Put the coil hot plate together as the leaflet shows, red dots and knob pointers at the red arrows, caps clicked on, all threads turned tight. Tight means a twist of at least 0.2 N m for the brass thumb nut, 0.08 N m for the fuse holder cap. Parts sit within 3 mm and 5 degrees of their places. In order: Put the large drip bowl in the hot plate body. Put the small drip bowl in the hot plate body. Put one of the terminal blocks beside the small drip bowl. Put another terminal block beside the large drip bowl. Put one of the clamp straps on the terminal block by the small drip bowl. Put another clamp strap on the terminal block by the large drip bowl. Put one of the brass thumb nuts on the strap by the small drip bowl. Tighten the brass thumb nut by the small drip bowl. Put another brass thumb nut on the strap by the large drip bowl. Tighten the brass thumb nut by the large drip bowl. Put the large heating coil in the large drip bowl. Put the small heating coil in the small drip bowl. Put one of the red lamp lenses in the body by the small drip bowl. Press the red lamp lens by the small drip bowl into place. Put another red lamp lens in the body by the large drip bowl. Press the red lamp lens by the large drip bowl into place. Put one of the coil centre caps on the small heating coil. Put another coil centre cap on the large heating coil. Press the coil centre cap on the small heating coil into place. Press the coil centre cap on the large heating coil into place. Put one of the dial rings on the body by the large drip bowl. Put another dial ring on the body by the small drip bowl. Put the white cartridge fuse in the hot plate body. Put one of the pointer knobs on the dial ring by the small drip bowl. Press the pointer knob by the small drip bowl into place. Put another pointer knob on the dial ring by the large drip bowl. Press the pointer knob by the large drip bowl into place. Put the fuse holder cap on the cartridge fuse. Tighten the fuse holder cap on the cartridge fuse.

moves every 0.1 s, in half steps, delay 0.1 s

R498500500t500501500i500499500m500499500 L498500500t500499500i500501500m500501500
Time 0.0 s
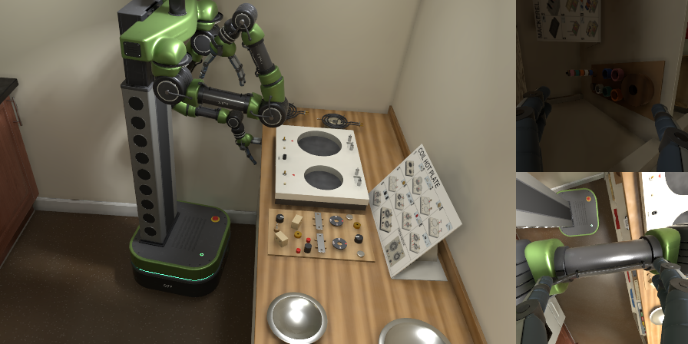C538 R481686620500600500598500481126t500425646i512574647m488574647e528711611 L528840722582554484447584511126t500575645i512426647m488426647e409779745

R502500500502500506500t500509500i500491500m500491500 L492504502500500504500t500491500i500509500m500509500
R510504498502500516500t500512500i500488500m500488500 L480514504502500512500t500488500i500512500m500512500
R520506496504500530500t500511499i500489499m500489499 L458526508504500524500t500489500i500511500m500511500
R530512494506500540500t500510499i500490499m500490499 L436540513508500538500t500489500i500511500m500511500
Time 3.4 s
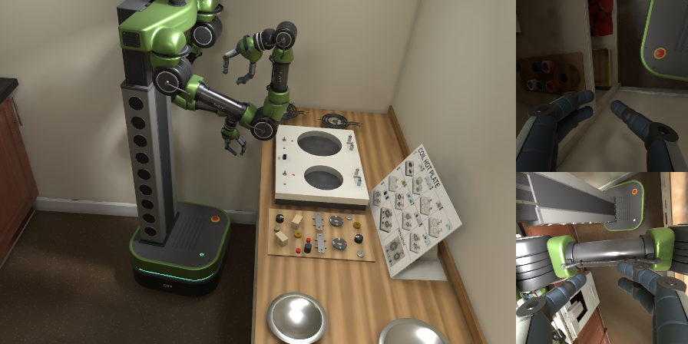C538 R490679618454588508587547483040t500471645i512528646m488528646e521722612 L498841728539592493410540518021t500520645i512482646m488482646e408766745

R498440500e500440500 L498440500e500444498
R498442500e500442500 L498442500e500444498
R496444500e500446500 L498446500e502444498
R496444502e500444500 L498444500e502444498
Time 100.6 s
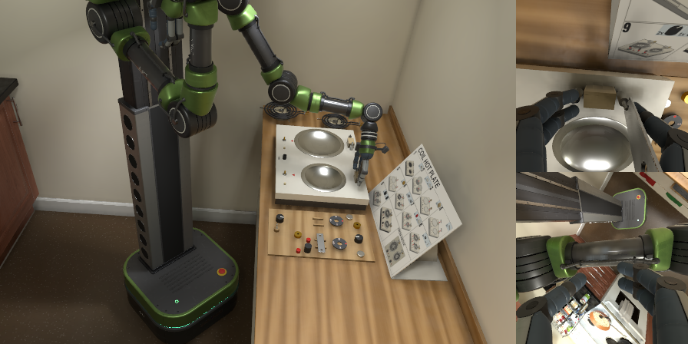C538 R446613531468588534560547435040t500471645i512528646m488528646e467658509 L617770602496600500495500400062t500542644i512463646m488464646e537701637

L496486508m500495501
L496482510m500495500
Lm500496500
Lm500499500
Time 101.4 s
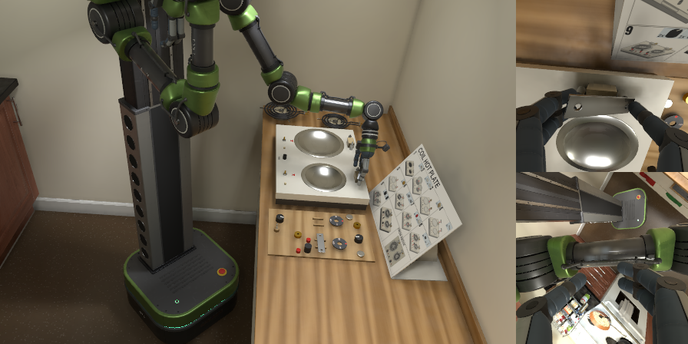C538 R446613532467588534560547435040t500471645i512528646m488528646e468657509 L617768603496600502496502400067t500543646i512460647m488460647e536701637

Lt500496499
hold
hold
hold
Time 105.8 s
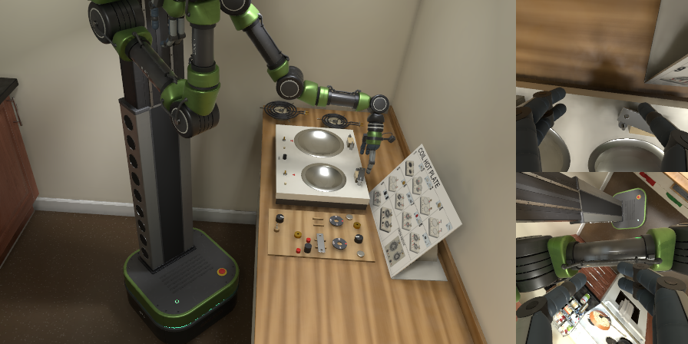C538 R447613532467588534560547435040t500471645i512528646m488528646e467657509 L627767619500599510496510401094t500556646i512445647m488445647e542698641

L472472446490522502500
L463488434486532502500
L463498428486536502500
L467504438488532502500
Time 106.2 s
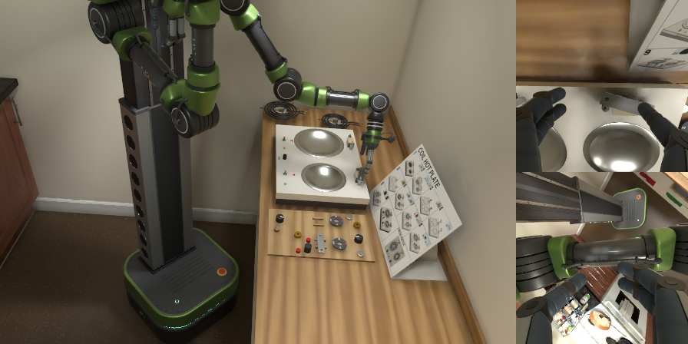C538 R446613532467588534560547435040t500471645i512528646m488528646e467657509 L623764610501600505482505402094t500556646i512445647m488445647e540699638

L474508452490526502500
L482506472
L490502486
hold
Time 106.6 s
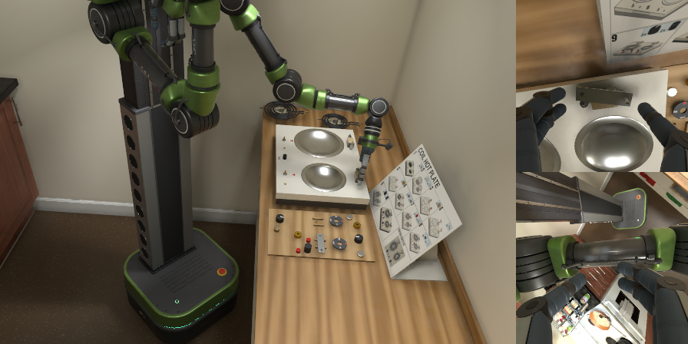C538 R446613532467588534560547435040t500471645i512528646m488528646e467657509 L620765603500600500471500404094t500556646i512445647m488445647e540699637

hold
hold
L496510500500502500500
L496520500
L496530500500504500500
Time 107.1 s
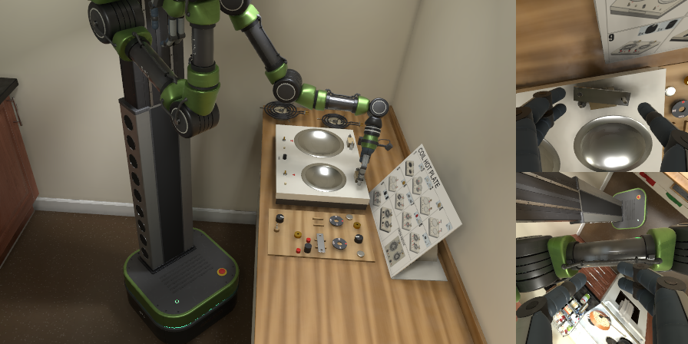C538 R446613532467588534560547435040t500471645i512528646m488528646e467657509 L620766603500600500471500404094t500556646i512445647m488445647e540699636

L496532500
L498528500
L498520502
L498512502
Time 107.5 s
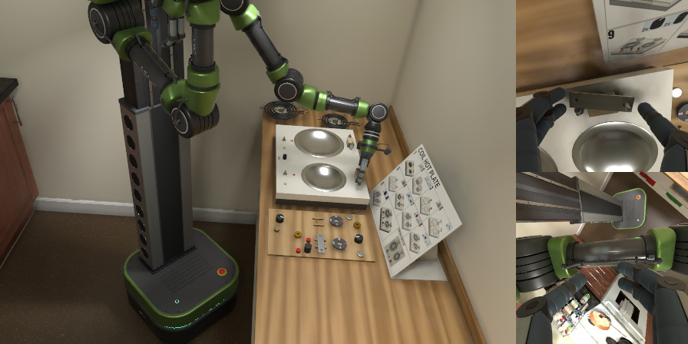C538 R446613532467588534560547435040t500471645i512528646m488528646e467657509 L620771603500600500469500405094t500556646i512445647m488445647e542698636

hold
L498502500
hold
hold
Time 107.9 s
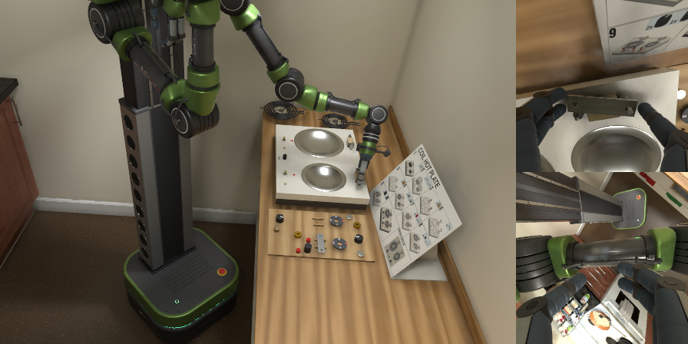C538 R446613532467588534560547435040t500471645i512528646m488528646e467657509 L620772603500600500469500405094t500556646i512445647m488445647e542697636

L496498500
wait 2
Lt500495500i500504500m500504500
hold
Lt500495500i500504500m500504500
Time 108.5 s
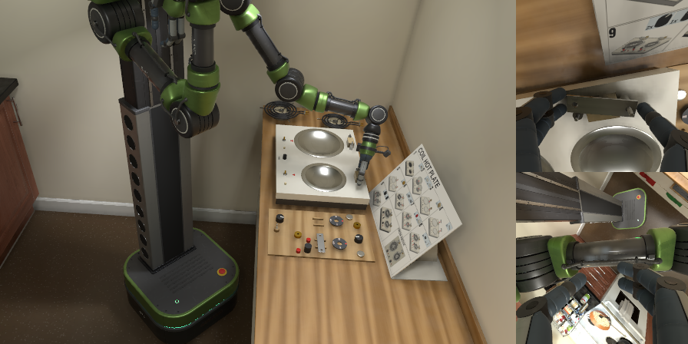C538 R446613532467588534560547435040t500471645i512528646m488528646e467657509 L620773603500600500469500405090t500554646i512447647m488447647e542697636

Lt500495500i500504500m500504500
Lt500499500i500504500m500504500
Lt500498500i500501500m500501500
Lt500493500i500504500m500504500
Lt500488500i500507500m500507500
L498494500t500487500i500508500m500509500
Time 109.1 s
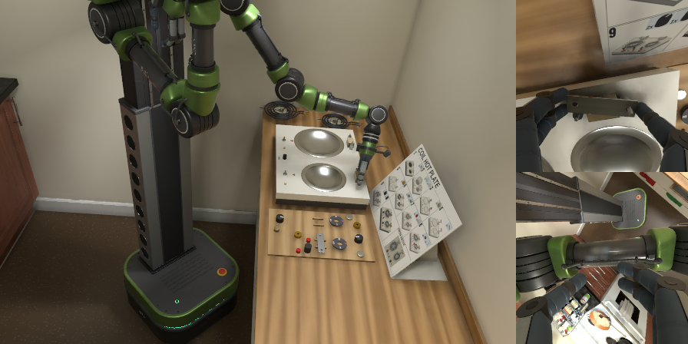C538 R446613532467588534560547435040t500471645i512528646m488528646e467657509 L620773603500600500469500405085t500551645i512449647m488449647e542697636

L498492498t500487500i500510500m500510500
L498486498m500510500
L498482500t500486499i500509500m500508500
L498480502498496500500t500487499i500505500m500507500
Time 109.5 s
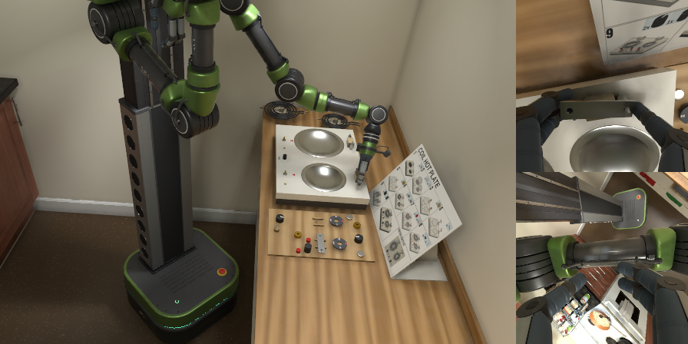C538 R446613531467588534560547435040t500471645i512528646m488528646e467657509 L620771602500600500469500405073t500546645i512457647m488455647e542698636

L496482504498490500500i500503500m500507500
L492486506498478500500m500505500
L488492508500468500500t500489499i500504500m500504500
L486494508500462500500
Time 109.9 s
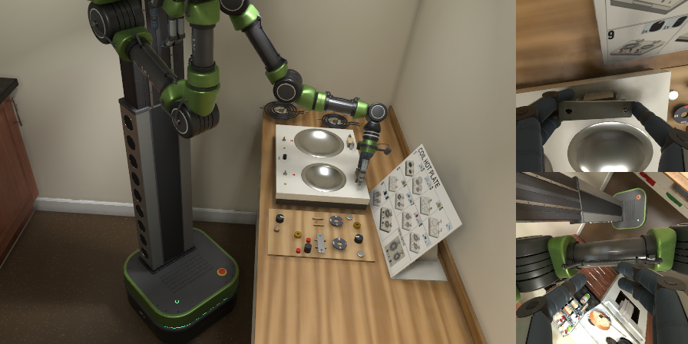C538 R446613532467588534560547435040t500471645i512528646m488528646e467657509 L619770602500600499475499403072t500546645i512457647m488457647e540699636

L486496506500464500500i500503500
L488498506500470500500
hold
hold
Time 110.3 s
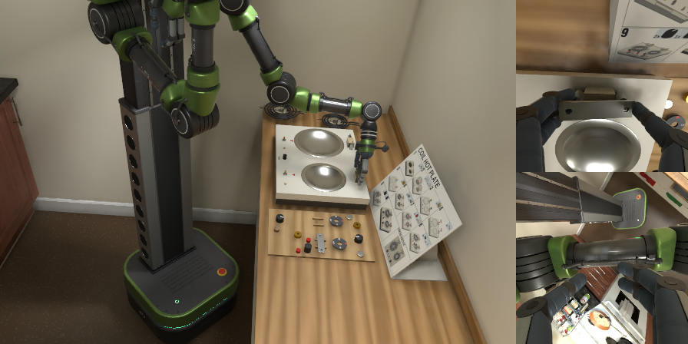C538 R446613532467588534560547435040t500471645i512528646m488528646e467657509 L617769603500600500494500400072t500546645i512458647m488458647e534702637

hold
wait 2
L496498504
L496498502
L496500500
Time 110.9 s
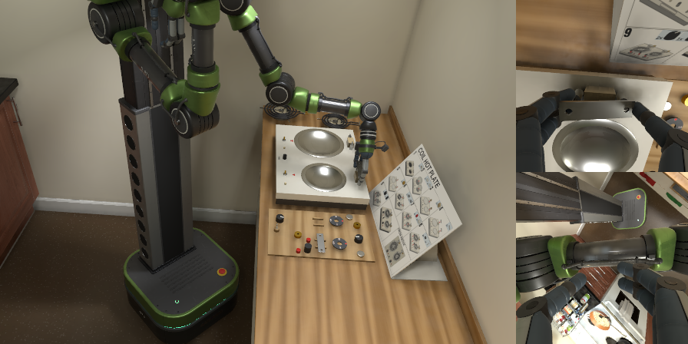C538 R446613532467588534560547435040t500471645i512528646m488528646e467657509 L617769603500600500496500400071t500546645i512457647m488458647e534703638

L496504500
Li500504500
L496506502
hold
hold
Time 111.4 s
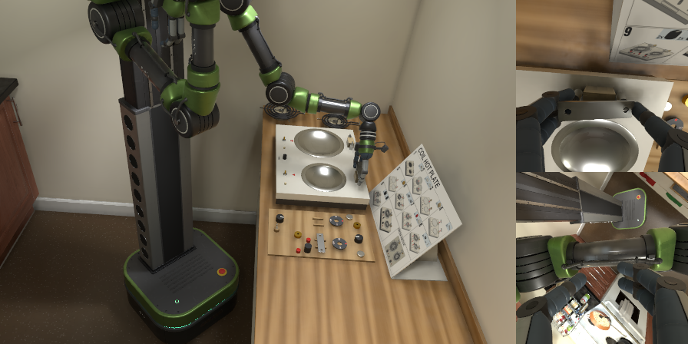C538 R446613532467588534560547435040t500471645i512528646m488528646e468657509 L617770602500600500496500400071t500545645i512457646m488457646e534703637

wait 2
Lt500495500i500502500m500502500
Lt500500501i500500501m500501500
Lt500502500i500499500m500499500
Lt500502500i500497500m500497500
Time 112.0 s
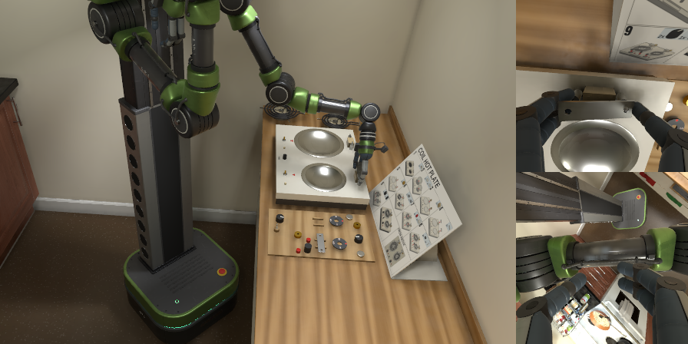C538 R446613532467588534560547435040t500471645i512528646m488528646e467657509 L617771603500600500496500400073t500546645i512456647m488457646e534703637

Lt500503500i500496500m500495500
Lt500507500i500492500m500492500
Lt500510500i500491500m500491500
Lt500506500m500493500
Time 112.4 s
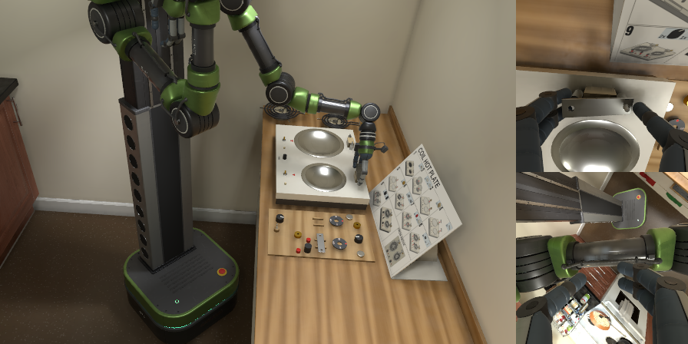C538 R446613532467588534560547435040t500471645i512528646m488528646e467657509 L617771603500600500496500400085t500552645i512450647m488450647e534703637

Lt500502500
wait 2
L498500502
hold
L498502504
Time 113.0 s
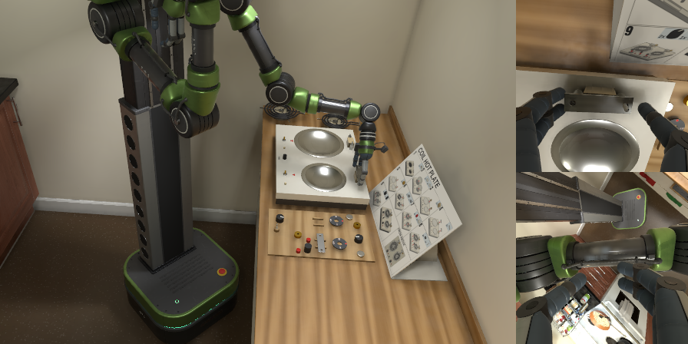C538 R446613532467588534560547435040t500471645i512528646m488528646e467657509 L617771603500600500496500400094t500556645i512445647m488445647e534703637

L496502504
L496502504
L496502504
hold
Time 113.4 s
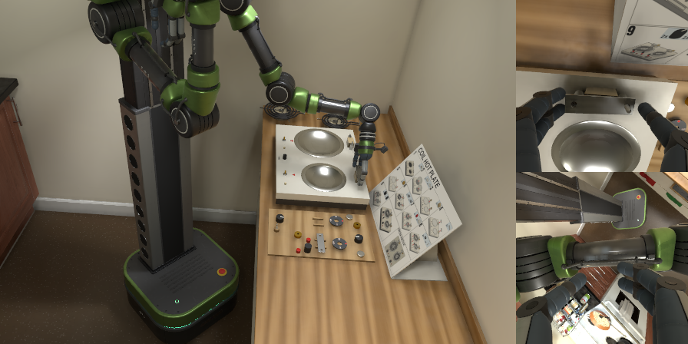C538 R446613532467588534560547435040t500471645i512528646m488528646e467657509 L617771603500600500496500400094t500556645i512445647m488445647e534703638

hold
hold
L502498498
L506498496
L508496494
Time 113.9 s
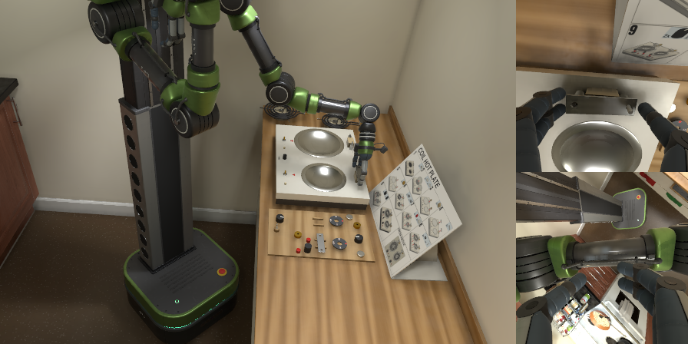C538 R446613532467588534560547435040t500471645i512528646m488528646e467657509 L617772603500600500496500400094t500556645i512445647m488445647e534703638

L506496494
hold
L496498498
hold
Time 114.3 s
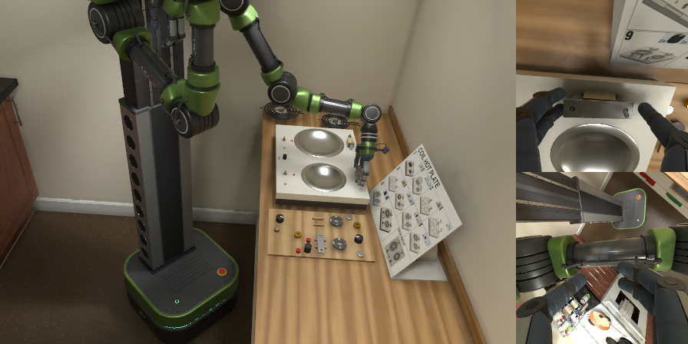C538 R446613532467588534560547435040t500471645i512528646m488528646e467657509 L619772602500600500496500400094t500556645i512445647m488445647e536702637

L492498500
L492500500
hold
L496500504
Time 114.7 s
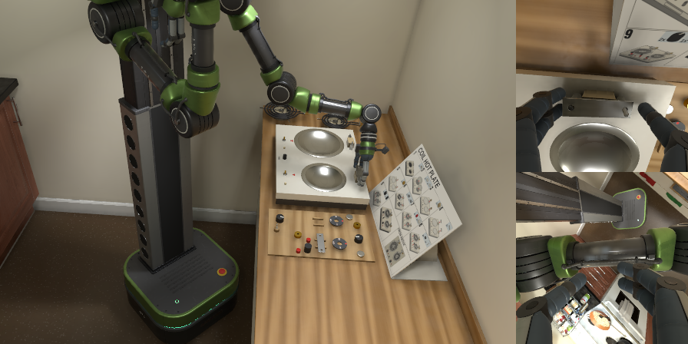C538 R446613532467588534560547435040t500471645i512528646m488528646e467657509 L618772602500600500496500400094t500556645i512445647m488445647e535702637

L498500506
L496498508
hold
L494496504
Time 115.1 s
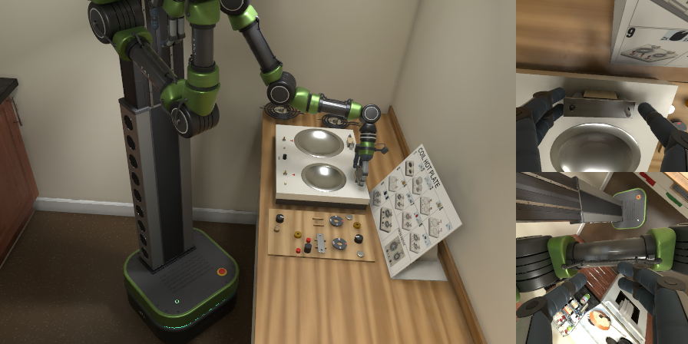C538 R446613532467588534560547435040t500471645i512528646m488528646e467657509 L618772603500600500496500400094t500556645i512445647m488445647e535702638

hold
hold
hold
L506494500500500496500
L516490502500500494500
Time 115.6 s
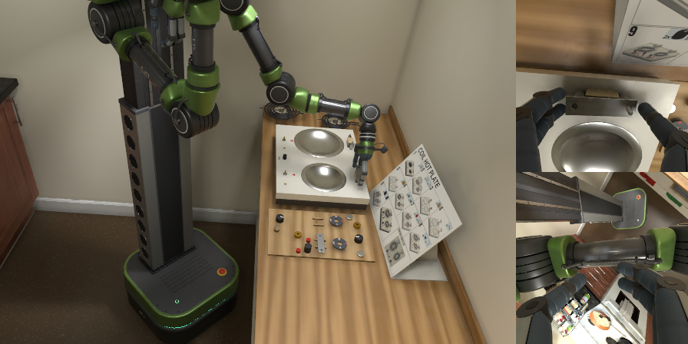C538 R446613532467588534560547435040t500471645i512528646m488528646e467657509 L618772603500600500496500400094t500556645i512445647m488445647e534702638

L530486500500498488500
L540484500500498486500
L540484492500498482500
L534488486500498482500
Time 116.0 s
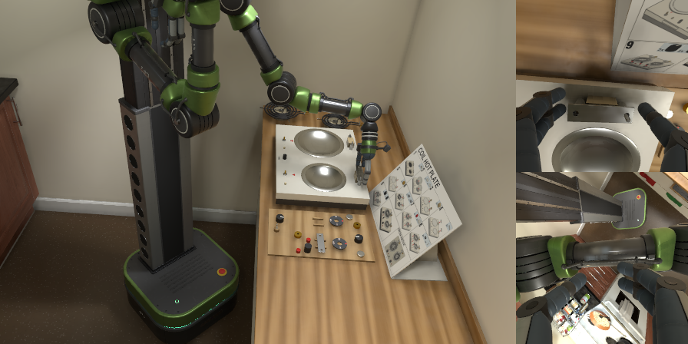C538 R446613532467588534560547435040t500471645i512528646m488528646e467657509 L622771603504600500496500400094t500556645i512445647m488445647e536702637

L520492480
L508494478500500492500
L498496482
L492498488
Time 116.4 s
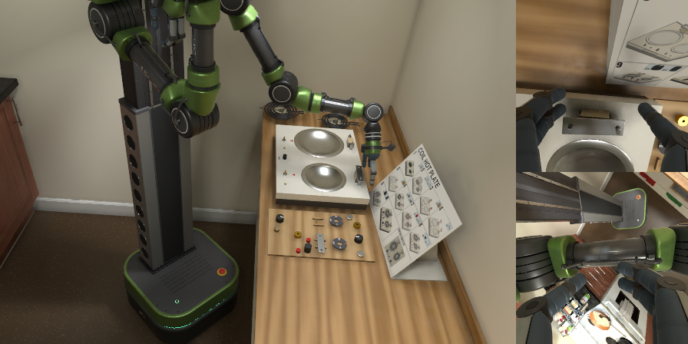C538 R446613532467588534560547435040t500471645i512528646m488528646e467657509 L627769600512599500497500400094t500556645i512445647m488445647e536701636

L488498494
hold
L490498500
hold
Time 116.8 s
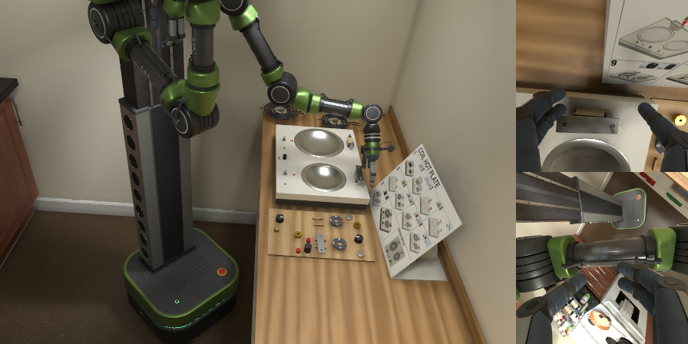C538 R446613532467588534560547435040t500471645i512528646m488528646e467657509 L626769599512599500497500400094t500556645i512445647m488445647e535702636

L496492502
L498486502
L496480504
L492478506
